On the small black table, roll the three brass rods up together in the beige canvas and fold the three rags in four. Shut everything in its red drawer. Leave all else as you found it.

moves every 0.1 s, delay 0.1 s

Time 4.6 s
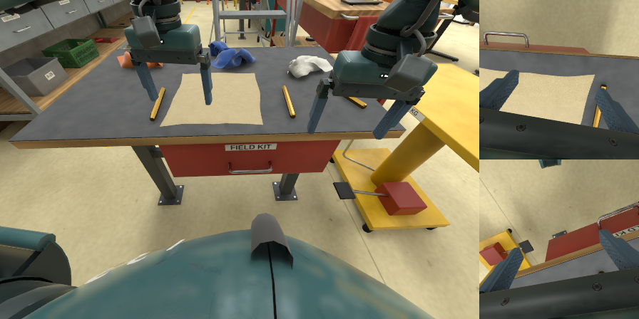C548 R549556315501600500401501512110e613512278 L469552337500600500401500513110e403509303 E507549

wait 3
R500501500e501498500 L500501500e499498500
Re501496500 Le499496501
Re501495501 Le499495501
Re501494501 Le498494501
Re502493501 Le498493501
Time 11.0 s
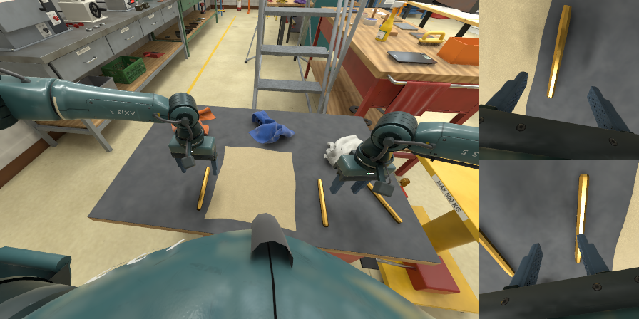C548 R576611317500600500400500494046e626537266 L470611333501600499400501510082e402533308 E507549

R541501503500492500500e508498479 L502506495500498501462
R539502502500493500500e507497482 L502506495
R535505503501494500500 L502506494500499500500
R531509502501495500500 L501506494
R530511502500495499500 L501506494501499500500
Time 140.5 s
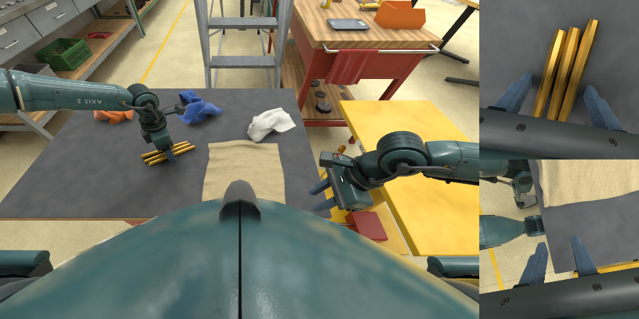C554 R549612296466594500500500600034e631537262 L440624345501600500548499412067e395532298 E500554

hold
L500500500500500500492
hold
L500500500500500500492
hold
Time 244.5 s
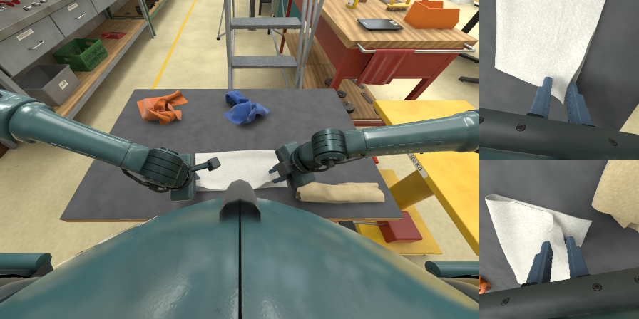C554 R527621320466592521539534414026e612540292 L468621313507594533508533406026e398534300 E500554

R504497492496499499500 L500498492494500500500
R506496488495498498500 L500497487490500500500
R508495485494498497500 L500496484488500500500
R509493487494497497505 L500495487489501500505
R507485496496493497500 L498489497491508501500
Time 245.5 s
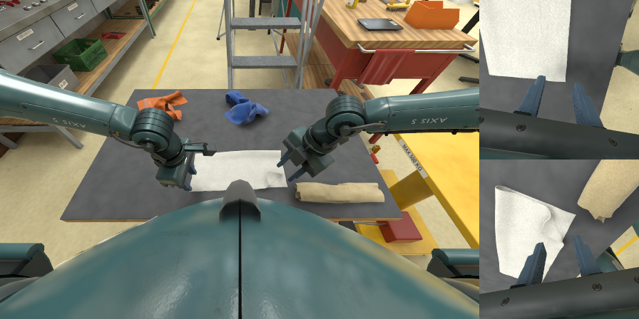C554 R533607317472596504559520422040e615529290 L466610311508600506483507402040e395523297 E500554

R503484506500492499500 L497487507497511501500
R501495502500497499500
R500500500
hold
hold
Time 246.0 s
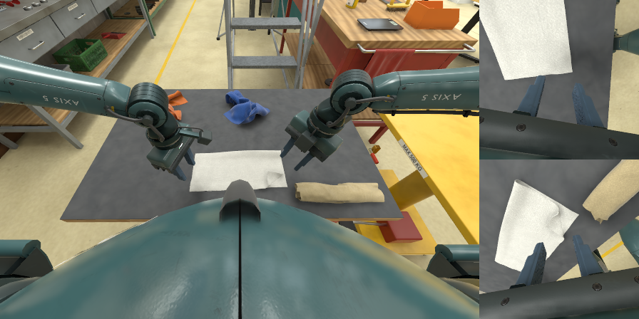C554 R534600320474597500569518430040e614526290 L465605314507600500467503406040e394520296 E500554

L500500500
R495505503500500498490 L500501501500502500500
R487513508500499495500 L500502502500505501500
R482519512500498492482 L500503503500507501500
R481520513500498491500 L500503503501507500500
R480520513500498491489 L500503502501507500500
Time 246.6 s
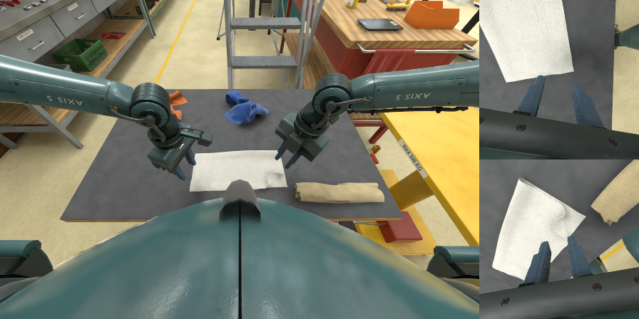C554 R529606323482598499572512431020e603527300 L465606315506600500459502409040e395521296 E500554

R480519513501497492500 L500503502500507500500e501499501
R480520513501497492489 L500503503500507500500
R481520513501498491500 L500502504501507500500
R485519510501499493500e467507514 L500502503501507500500
R493515504e484505506 L500503502500508500500
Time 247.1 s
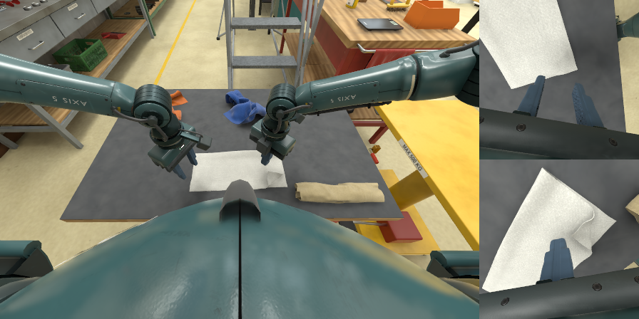C554 R518616330499600500576501435000e583531311 L465607317507600500448504415040e396521297 E500554

R500513500500500500500e495506502 L501503502500508500500
R502513499 L501502502501507500500
R504510497 L500502503501507500500
R508505492 L499504503500507500500
R512501490 L500503503500507500500
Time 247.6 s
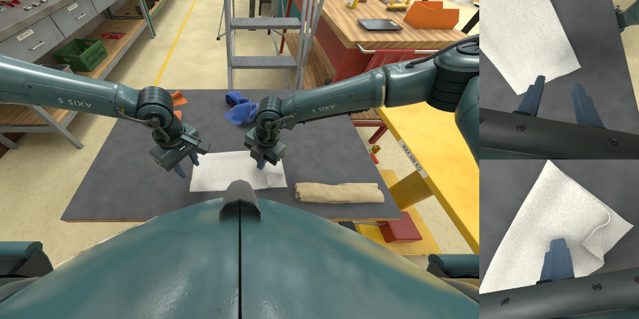C554 R518623330500600500576500435000e582533311 L465609318507600500437504422040e396522298 E500554

R513500489 L501502502501507500500
R513500488 L501502502501507500500
R513500489 L500503503500508500500
R513500489 L500503503500508500500
R512500489 L500503503501507500500
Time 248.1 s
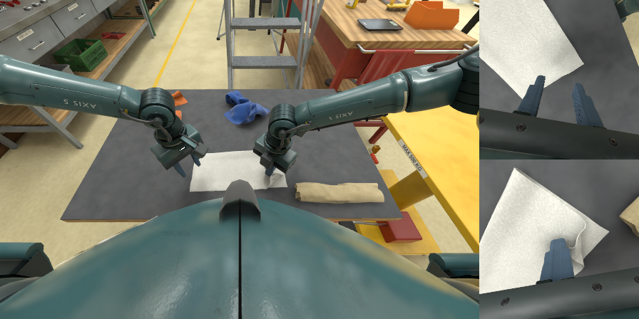C554 R525623324500600500576500435000e589532308 L465610319507600500427505432040e397523298 E500554

R512500489 L500503502501507500500
R513500489 L500503502500507500500
R513500490 L500502502500507500500
R513501489 L500502503501507500500
R510501491 L500503503501508500500
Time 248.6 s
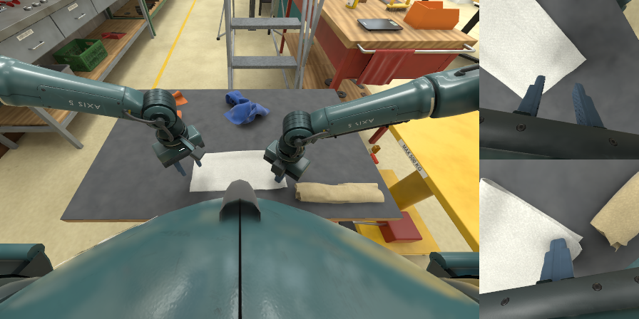C554 R532623318499600500576500435000e596531305 L465612321507600500419506442040e397524299 E500554

R506501495 L500503503500508500500
R502502498 L500503503500507500500
R501502499 L500503502501507500500
R502497500 L500503502501507500500
R503487502e503489497 L501502502500507500500
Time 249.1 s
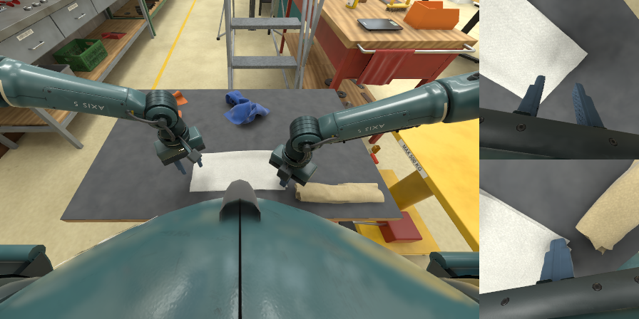C554 R535624316500600500576500435000e599532303 L465613322507600500411506454040e398525299 E500554

R504480503 L501502503500507501500e505498503
R504479503 L500503503501507501500
R507479507500495501500 L500503503501508500500
R512480513501488503500 L500503502500508500500
R515482518502483504500 L500502502500507500500
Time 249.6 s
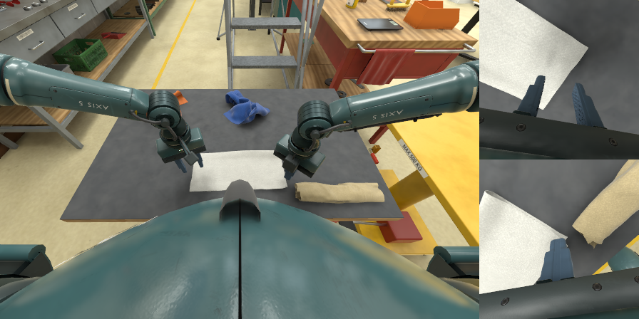C554 R538613319498600500579501439000e605525298 L465614324507600500405506469040e399525301 E500554

R516482519502481504500 L500502503501507500500
R516481519502481504500 L500503503501507500500
R516482518502481504500 L500503502500507500500
R516482519502481505500 L500503502500507500500
R516482519502481505500 L500503503501507500500
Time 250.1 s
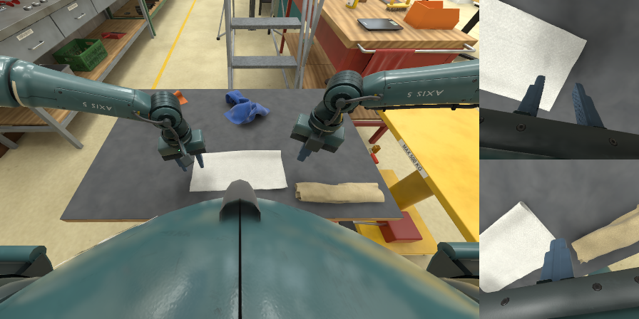C554 R547603328490599501595510470000e613523290 L466616325507600500402507482040e400526301 E500554

R516482518502481504500 L500503503501507500500
R516482518502481504500 L500502503500507500500
R512485515502485503500 L500502502500506500500
R506494507501492502500
hold
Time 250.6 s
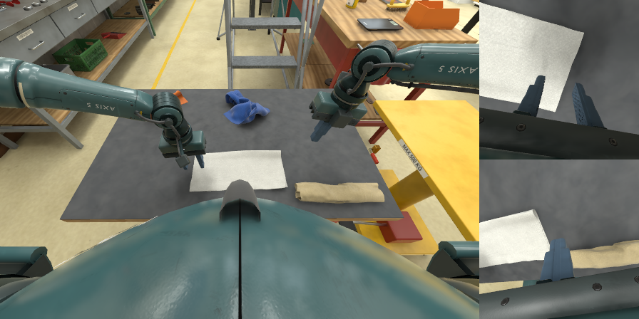C554 R554595337482598500598518500000e616523286 L465617326507600500400507494040e400527301 E500554

hold
hold
L501505500500501500500
L501510500
L500512499500501500500
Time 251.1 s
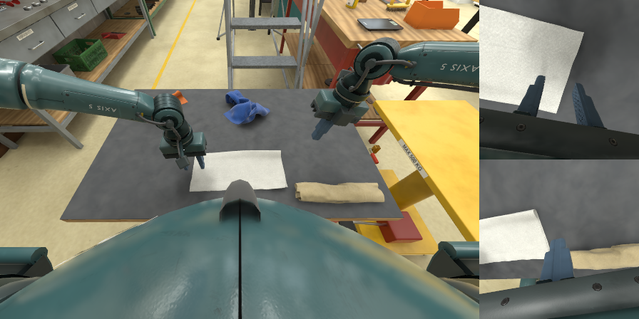C554 R554595337482598500598518501000e617524286 L466619326507600500400507495040e401528302 E500554

L500511499
L500509500
L500505500
L500503500
L500503500
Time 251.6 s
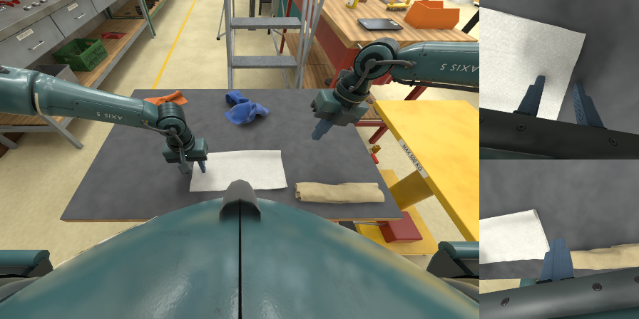C554 R554595337482598500598518501000e617524286 L466623326507600500400507495040e401531303 E500554

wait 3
L500502500
L500503500
hold
hold
L501503500500501500496
L502503500500501500492
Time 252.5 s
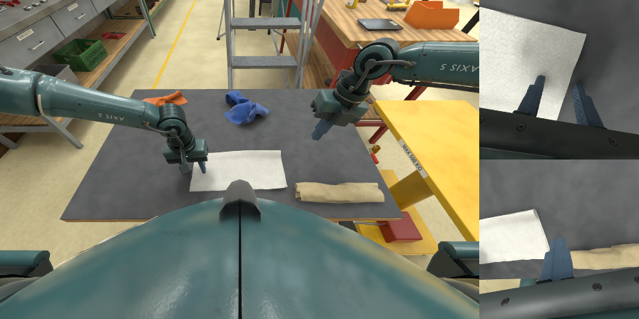C554 R554595337482598500598518501000e617524287 L466624326506600500400506496041e402531303 E500554

L504503500500500499500
L505503500
L506503500
L507503500
L506502500500500499492
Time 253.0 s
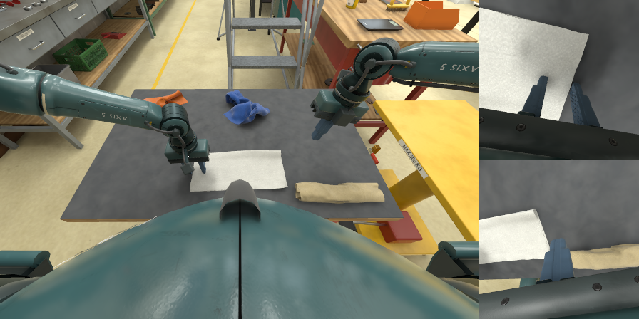C554 R554595337482598500598518501000e617524287 L467624326506600500400506496033e403531304 E500554

L505502500
L502502500500500499492
hold
hold
L501502500500500500492
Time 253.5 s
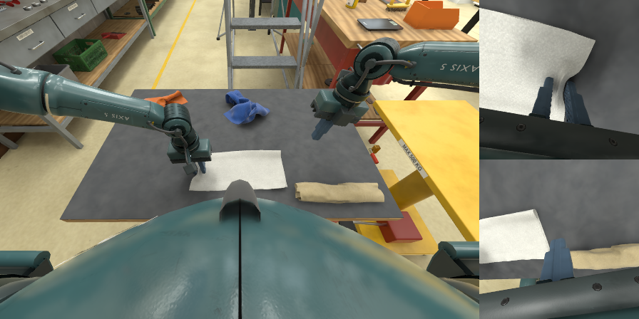C554 R554595337482598500598518501000e617524287 L468624326507600500400507496018e404531304 E500554

L502502500
L503503500500500500496
L503503499e506499503
Re498496501 L502503499500500500497
hold
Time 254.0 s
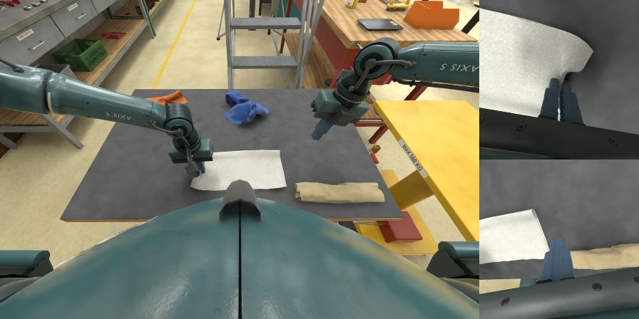C554 R554595337482598500598518501000e616523287 L470624326507600500400507496003e405530305 E500554

hold
hold
R506497503 L502493500501500500500
R512495506501500501500 L504483500502500500500
R515494508502500502500 L506477501503500500500
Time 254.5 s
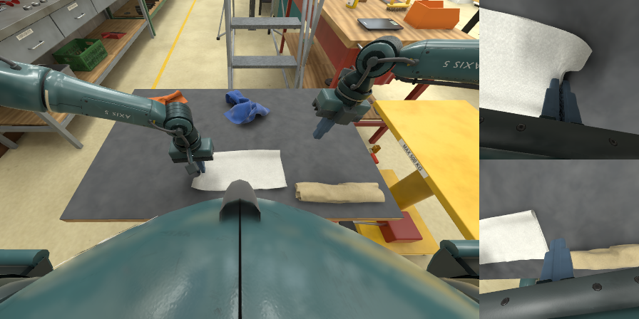C554 R556594338482598500598518501000e617522286 L470621326507600502400507496003e405530305 E500554

R515494507 L507478500504500501500
R514494508501500501500 L511479501504499502500
R513495507502500501500 L515480502503499502500
R514495507502500502500 L517480502502499503500
R515494507 L518481502503499503500
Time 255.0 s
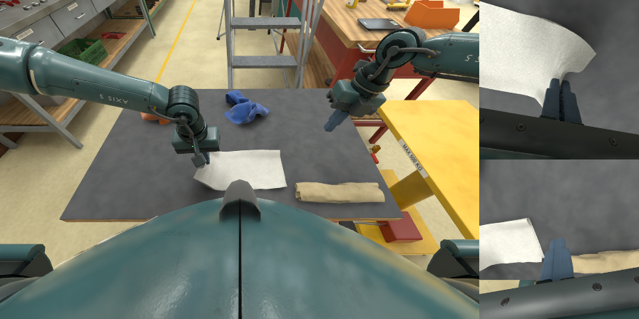C554 R565590343479598504598521502000e620523281 L477609327504600508400504495003e409522306 E500554

R515494507501500501500 L518481502503499503500
R514495508502500501500 L518482502503499503500
R514495508502500502500 L522486502503499503500
R515494507 L525491502503499503500e530492508
R515494507501500501500 L527494503502499503500e532494508
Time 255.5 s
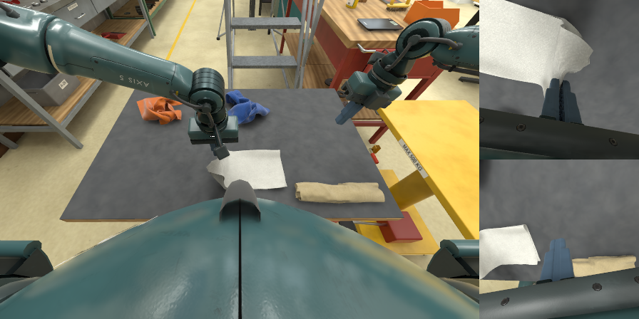C554 R572588346476597506597524502000e622524279 L487601328499599513400499494003e418517309 E500554

R514494507502500501500 L527494503502498503500e531494506
R514495507502500501500 L527495502502498503500
R513495507502500502500 L525494502503499503500
R508497505 L516496501
R503499502500500500500
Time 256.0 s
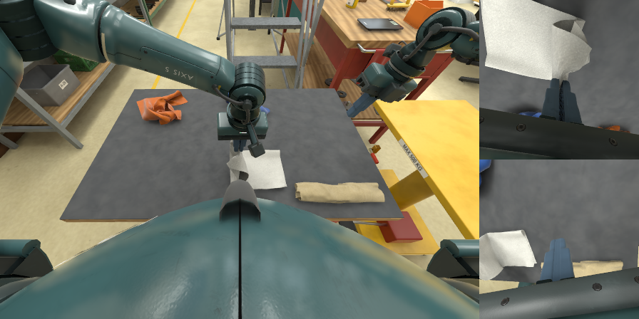C554 R579585350473596508596526503000e623525277 L501598329492598518401494491003e436515312 E500554

hold
hold
hold
hold
hold
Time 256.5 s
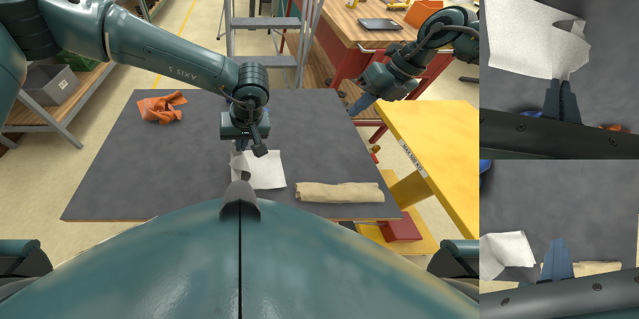C554 R579585350474596508597526503000e623525277 L501598329493598518401494491003e436515312 E500554

hold
hold
hold
hold
hold
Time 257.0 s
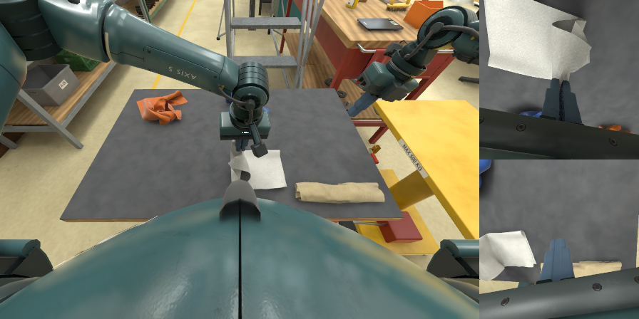C554 R579585350474596508597526503000e623525277 L501598329493598518401494491003e436515312 E500554

hold
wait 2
L507503501501492500500
L513506501502485500500
L516508501503483501500
L517507501503482501500
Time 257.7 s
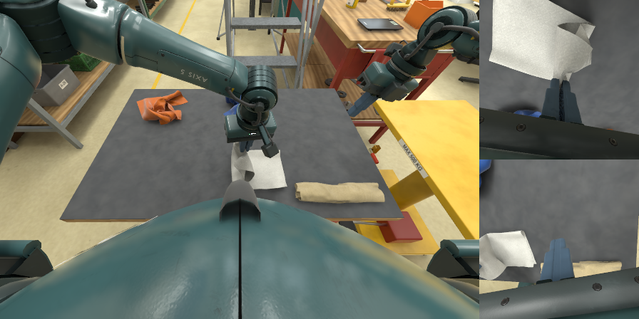C554 R579585350474596508597526503000e623525277 L505600329490598518403494477003e440515312 E500554

L516507501503482500500
L516507500503482500500
L516507500502483500500
L516507501502483500500
L516507501503483500500
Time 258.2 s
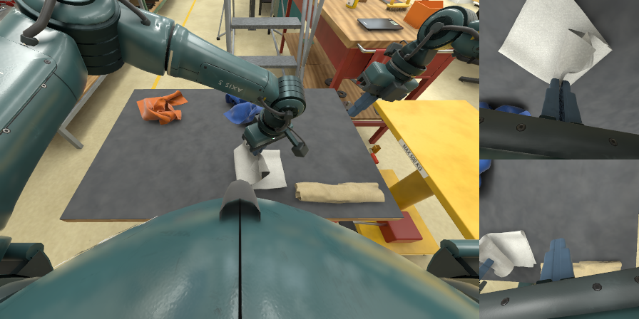C554 R579585350474596508597526503000e623525277 L514604330482597518418495443003e456520312 E500554

L515507501503484500500
L509504501502490500500
L503501500
hold
L500500500500500500500
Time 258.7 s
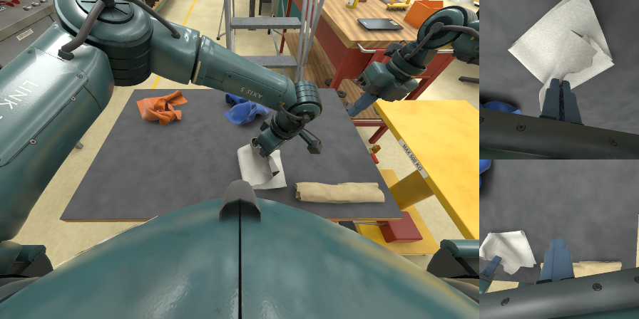C554 R579585350474596508597526503000e623525277 L518606330479596517428497431003e462523312 E500554

hold
hold
hold
L504505500499505502500
L509509500498510505500
L511511501497511506500
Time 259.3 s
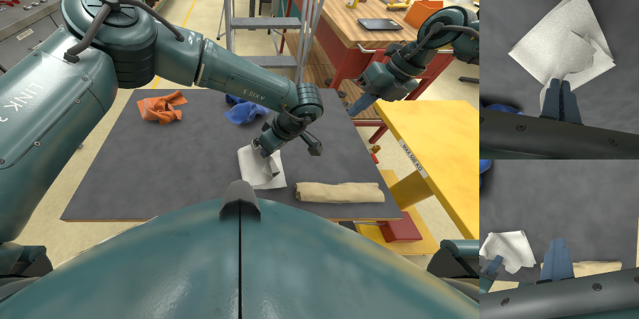C554 R579585350474596508597526503000e623525277 L520607330478596517424494435003e463523311 E500554

L511511501497511505500
L511512501498512505500
L510511501498512505500e514520497
L508510501498511505500e509523498
Re500501500 L505509500498509504500e506520498
